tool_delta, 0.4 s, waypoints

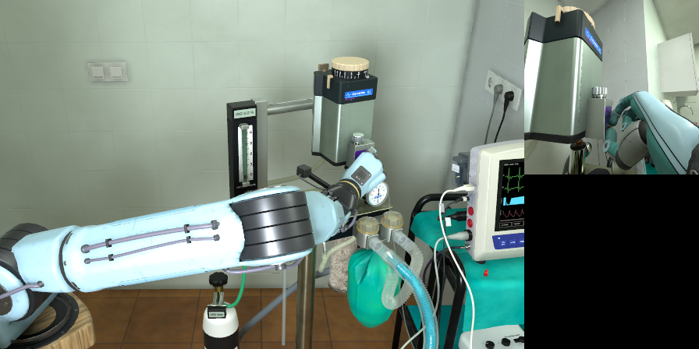R 245 522 1124, 23 38 90, 65 -74 15, 0, tips 17 37 106, 20 56 108, 7 44 65, -10 42 57, -21 41 53. Camera 1767, 0 44 90, 100 0 0

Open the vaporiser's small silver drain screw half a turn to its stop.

R502503499497501497501t500498500i499502500m500500501r500500501l500500501
